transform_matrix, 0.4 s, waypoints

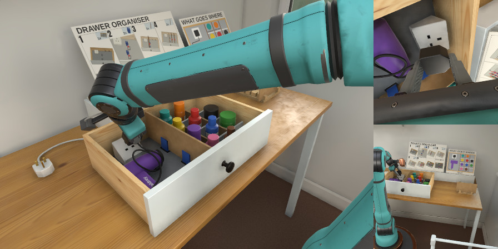R 471 285 123, 56 -5 -83, 77 40 50, 47. Base. Camera -120 281 500, 82 -22 -53, -29 -96 -4
matrix: -0.306 0.768 0.562 0.471 0.914 0.403 -0.054 0.285 -0.268 0.497 -0.825 0.123; gripper: 0.047
base: 0.000 0.000 0.000

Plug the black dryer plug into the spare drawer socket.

matrix: -0.321 0.769 0.552 0.485 0.913 0.406 -0.035 0.291 -0.251 0.493 -0.833 0.095; gripper: 0.038
